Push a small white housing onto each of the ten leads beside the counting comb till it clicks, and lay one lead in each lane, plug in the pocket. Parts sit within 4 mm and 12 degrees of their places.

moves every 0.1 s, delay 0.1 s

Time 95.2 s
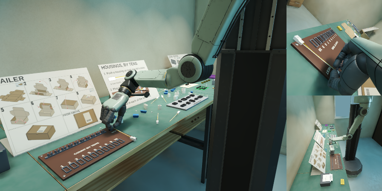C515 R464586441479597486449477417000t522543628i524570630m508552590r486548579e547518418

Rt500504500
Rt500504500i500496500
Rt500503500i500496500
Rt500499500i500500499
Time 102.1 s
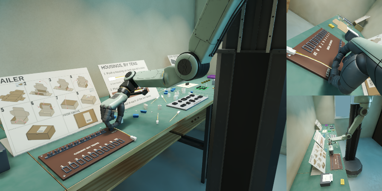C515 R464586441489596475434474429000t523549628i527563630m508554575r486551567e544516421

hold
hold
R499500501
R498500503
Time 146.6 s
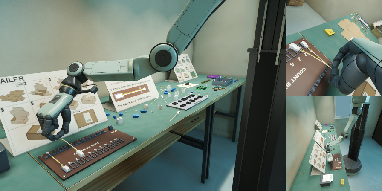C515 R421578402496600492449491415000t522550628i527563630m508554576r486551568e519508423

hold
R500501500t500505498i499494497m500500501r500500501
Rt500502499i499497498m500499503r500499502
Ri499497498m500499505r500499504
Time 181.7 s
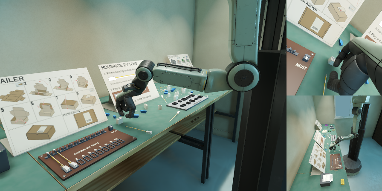C515 R478579456500600501430499572004t522539628i524573630m508553589r487548579e585524411

R498500502500477501500
R497500502500477501500
R497500502499477501500
R497500502499477500500
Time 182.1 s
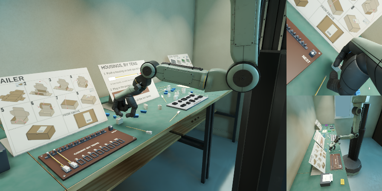C515 R477579457498600501409498542004t522539628i524573630m508553589r487548579e585524409

R497500502500476500500
R498501502500475500500
R498500503500473500500
R497500502500471500500
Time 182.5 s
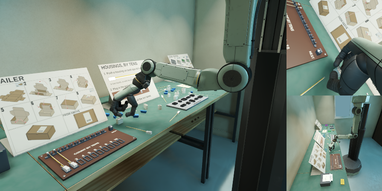C515 R476579458498600500400498505004t522539628i524573630m508553589r487548579e579525411

R496500502500470500500
R497500503499470499500
R497500503499470499500
R497500502500470499500
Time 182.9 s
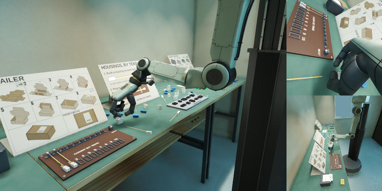C515 R475579459498600499408498460004t522539628i524573630m508553589r487548579e569525419

R497502503500470499500
R496503502500470499500
R497506502500473499500
R498513501499483499500
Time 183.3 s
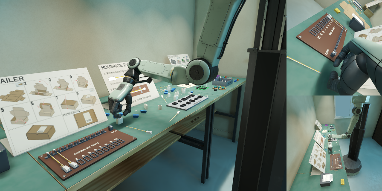C515 R473580460498600499436498423004t522539628i524573630m508553589r487548579e556522430

R500514500499492499500
R501508500
hold
hold
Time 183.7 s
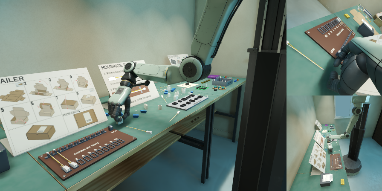C515 R473585460499600498445498416004t522539628i524573630m508553589r487548579e551520434

Rt500501500i500499500
Rt500504500i500496500
Rt500503499i500498499
Rt500499500i500500501
Rt500501500i500499500
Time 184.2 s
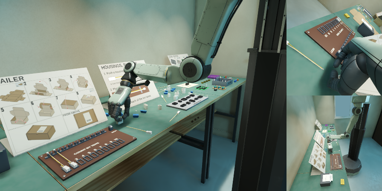C515 R473585460499600498445498416001t522542628i524571630m508553589r487548579e551520434

Rt501503499i501496499m500500499r500501499
Rt500500501i500499500m500500501r500500501
Rt499500500i500499500r500500501
Rt500500501i500501501
Rt500501500
hold
R503502497500502500500
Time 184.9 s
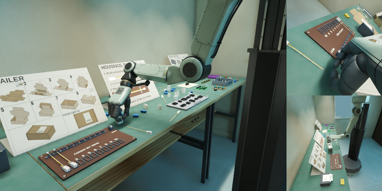C515 R473585460499600498445498416000t522543629i525569631m508553590r487548580e551520434

R508505495500505500500
R511506493500507500500
R511506493500508500500
R510508493500507500500
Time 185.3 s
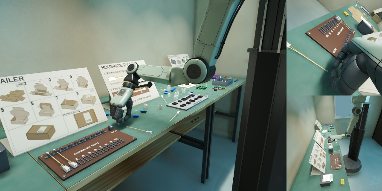C515 R476586458499600498440498420000t522543629i525570631m508553590r487548580e555522431

R509510494500506500500
R506511496501504500500
R503511498
R501508499
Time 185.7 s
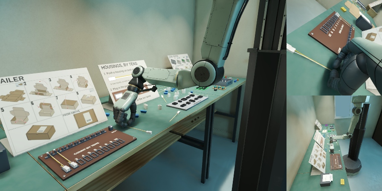C515 R479590456499600499433499426000t522543629i525570631m508553590r487548580e561523426

hold
R500503501500500500500
Ri499501501
Ri499500501
Rt500504500i500497501
Ri500496501
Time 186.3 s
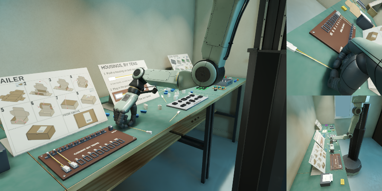C515 R480592455499600499432498426000t522544628i524569630m508553590r487548580e561523426

Rt500504501
R501503500500500500500t500503501i500496501
R501503500t500500501i500499501
Rt500503498i500497499m500500499r500500499
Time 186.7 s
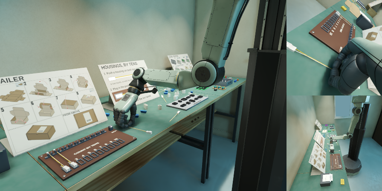C515 R479592455499600499432498426000t522548629i525565630m508553590r487548580e561523426

Rt501508495i501493496m500499496r500500496
Rt502511494i502490495
Rm500500496r500500496
Rm500500496r500500497
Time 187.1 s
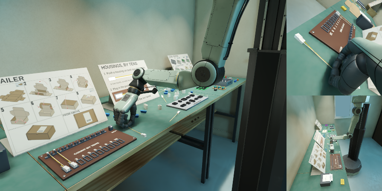C515 R479592455499600499432498426000t523549628i525564629m508552586r487548576e561524426

Rm500500496r500500497
Ri502490495m500500496r500501497
hold
Rm500500496r500501497
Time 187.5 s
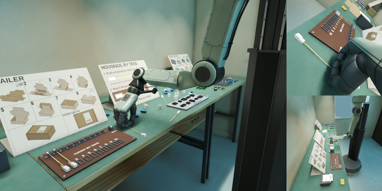C515 R479592456498600499432498427000t523549628i527564630m508552581r487549572e561524426

hold
R501502499m500501497r500501497
R501492500
R501479499
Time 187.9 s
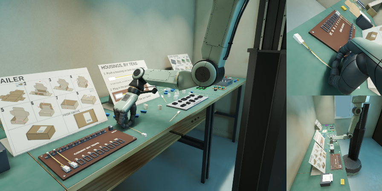C515 R479592455499600499432498426000t523549628i527563630m508553577r487550569e561524426

R503470493m500501499r500501499
R507470483499499501500
R497480472497497502500
R481491465496496503500
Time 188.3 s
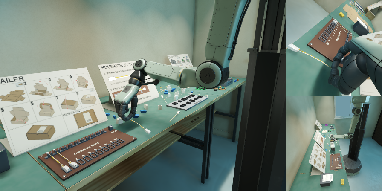C515 R481580450497600498433497426000t523549628i527563630m508554576r486551568e564524423

R468497475496496503500
R461499492496497503500
R466499503
R476498506498499502500
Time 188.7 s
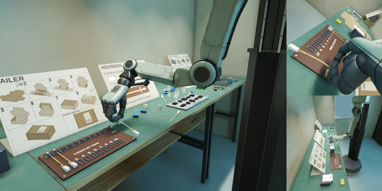C515 R466578442494600493437491423000t523549628i527563630m508554576r486551568e558523425

R487499505
R496499502
hold
hold
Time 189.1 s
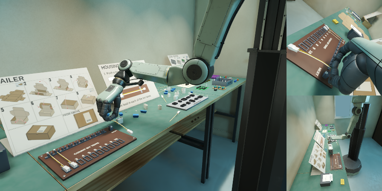C515 R461578444492599492438489422000t523549628i527563630m508554576r486551568e552522429

R507509494
R513517489499501501500
R512518489
R507515494499501501500
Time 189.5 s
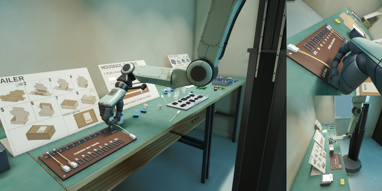C515 R465583441491599491437488423000t523549628i527563630m508554576r486551568e556523426

R501509499
hold
R498500502
hold
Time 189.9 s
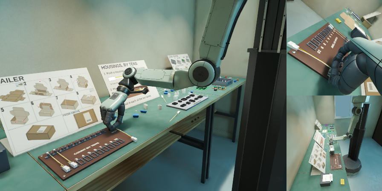C515 R465586440491599490437487424000t523549628i527563630m508554576r486551568e557523425

R499500501
R498500501
hold
hold
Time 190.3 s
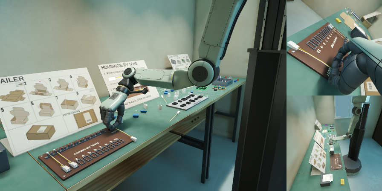C515 R465586440491599490437487424000t523549628i527563630m508554576r486551568e557523426

hold
hold
R498499501
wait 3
R499500500
R501499499
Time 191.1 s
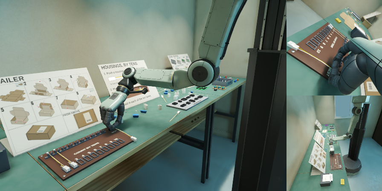C515 R465586440491599490437487424000t524549628i527563630m508554576r486551568e557523426

Rt502510494
hold
R499500500
R499500501
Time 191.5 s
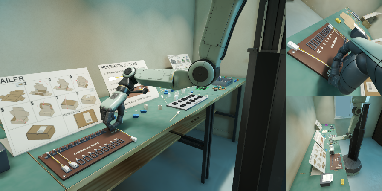C515 R465586440491599491437487424000t524549628i527563630m508554576r486551568e557523425

R499500501
R499500501
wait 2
R500500500
R501500499
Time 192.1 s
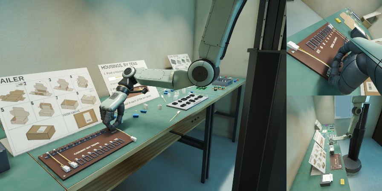C515 R465586440491599490437487424000t524549628i527563630m508554576r486551568e557523426

hold
R500501500
hold
R499500501
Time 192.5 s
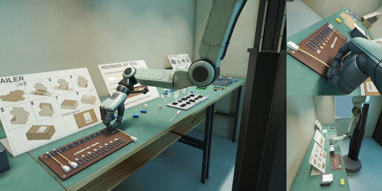C515 R465586440491599490437487424000t524549628i527563630m508554576r486551568e557523426

hold
R498499501
hold
R499500501500499500500
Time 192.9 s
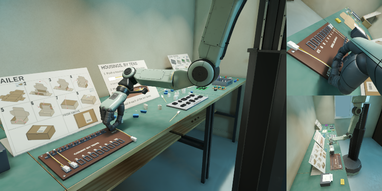C515 R465586440491599490437487424000t524549628i527563630m508554576r486551568e557523426

R499500501
hold
hold
R500499500
R501499500
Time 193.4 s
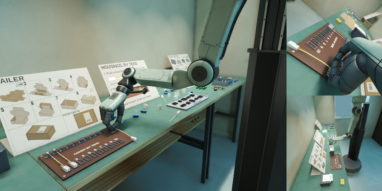C515 R465586440491599490438487423000t524549628i527563630m508554576r486551568e556523426

Rt503511494
hold
R500500500
R499500500
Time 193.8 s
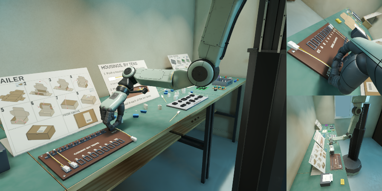C515 R465586441491599490438487423000t524549628i527563630m508554576r486551568e557523426

R498500501
hold
hold
hold
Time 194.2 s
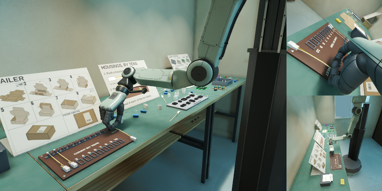C515 R464586441491599490438487423000t524549628i527563630m508554576r486551568e556523426

hold
hold
hold
R498500501
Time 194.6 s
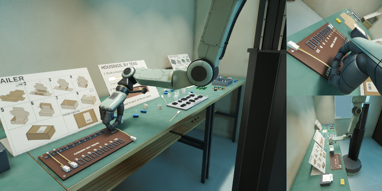C515 R465586441491599490438487423000t524549628i527563630m508554576r486551568e556523426

R496500503
R496500503
R496500503500501500500
hold
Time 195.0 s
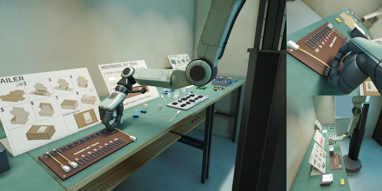C515 R464586441491599490438487423000t525549628i527563630m508554576r486551568e555522427

R497499503
hold
hold
hold
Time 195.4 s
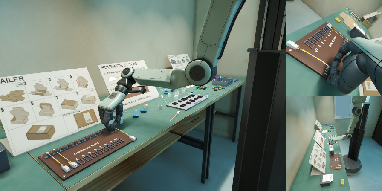C515 R463586442491599490437487423000t526550628i527563630m508554576r486551568e555522427

R501500500
R503500498
R503499497
R503497497
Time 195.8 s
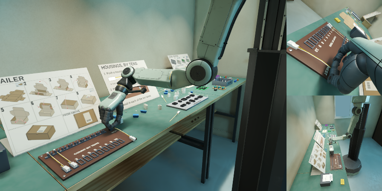C515 R464586441491599490437487423000t526550628i527563630m508554576r486551568e555523427

R502489499
R499481498
R490477491
R480479482
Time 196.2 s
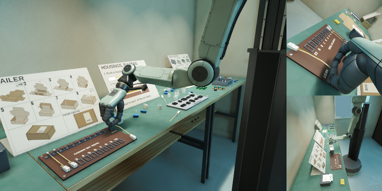C515 R464581440491599490437487424000t526550628i527563630m508554576r486551568e557523426

R470488473
R464498467
R461501465
R462501465
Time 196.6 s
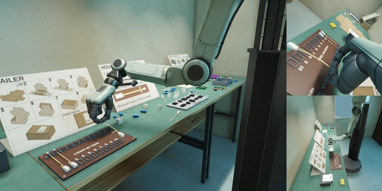C515 R452575430492599491437487423000t526550628i527563630m508554576r486551568e550521426

R462501465
R463502466
R464501467
R468502471
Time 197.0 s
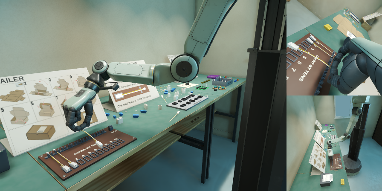C515 R434576415492599491437488423000t526550628i527563630m508554576r486551568e537517424

R478506480
R488510489
R495507496
hold
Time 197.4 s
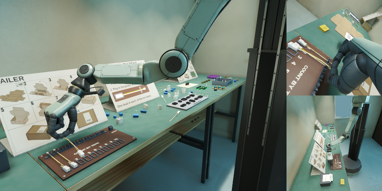C515 R424579406492599490437487423000t526550628i527563630m508554576r486551568e527513423

hold
hold
R498504499498493500500
R497508498496488499500
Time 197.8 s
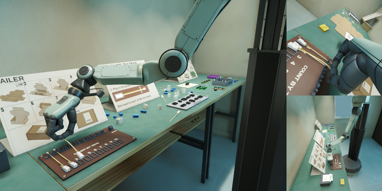C515 R423579406491599490437487423000t526550628i527563630m508554576r486551568e527513423

R498509499497492500500
R500509499
R502507499501501501500
R502505499501503501500
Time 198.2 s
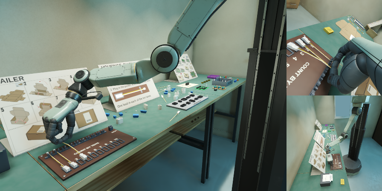C515 R423583405492599486446484417000t526550628i527563630m508554576r486551568e521509425

R501505499501503500500
hold
R501502499500500500500
R503502498500499500500
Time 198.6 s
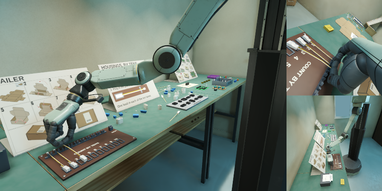C515 R423585405492599487444485419000t526550628i527563630m508554576r486551568e522510424

hold
R501500499500499500500
hold
hold
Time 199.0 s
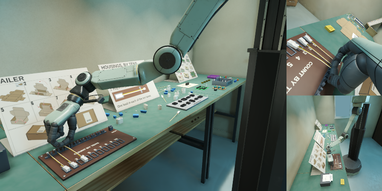C515 R424585404492599487445485418000t526550628i527563630m508554576r486551568e522510424

R499493503499500499500
R499486504
R499485504499500498500
R499489504498500498500
